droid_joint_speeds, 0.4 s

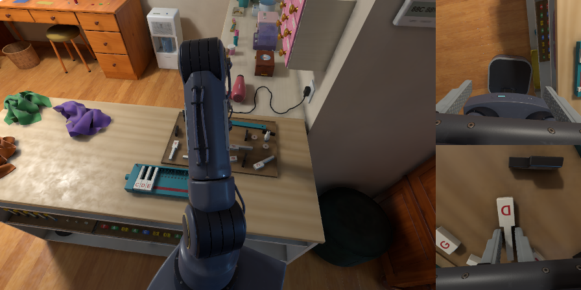R joints 52 34 -24 97 12 33 -55, 211 -608 805, 0 -1 -100, -41 -91 1, 20. L joints -37 18 3 86 -16 89 42, 375 43 1175, 0 0 -100, 0 -100 0, 110. Torso joints 528. Base. Head -68 52. Camera 0 -72 1535, 23 -57 -79, -93 -37 0

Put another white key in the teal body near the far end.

[-0.01, 0.01, 0.00, -0.01, 0.00, 0.01, 0.01, 1.00, 0.00, 0.00, 0.00, 0.00, 0.00, 0.00, 0.00, 0.00, 0.000, 0.000, 0.000, 0.000, 0.00, 0.00]
